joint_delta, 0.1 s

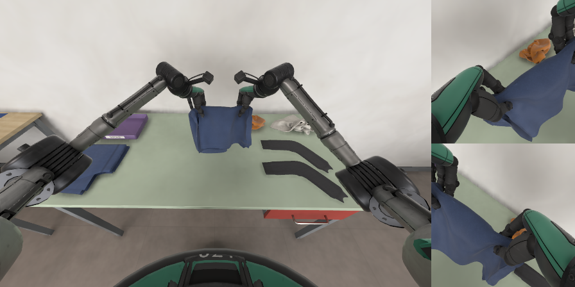R joints 52 27 -38 90 43 -76 30, 593 -100 1119, 0 21 -98, 98 17 4, 3, tips 17 31 124, 21 49 125, 7 51 124, -12 44 120, -27 78 110. L joints 63 28 -55 86 49 -70 40, 596 53 1114, -1 -20 -98, -98 18 -2, 4, tips 17 -32 124, 22 -51 126, 7 -51 124, -12 -46 121, -27 -49 109. Torso joints 400. Base. Head 0 46. Camera 85 0 1460, 69 0 -72, 0 -100 0

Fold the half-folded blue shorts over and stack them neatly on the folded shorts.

R497497505502496497498497t504542478i497475486m499491495r500499499l500500500 L496497507500495495497496t504457477i496528485m498510495r501503497l500500500 B500500500 E500500
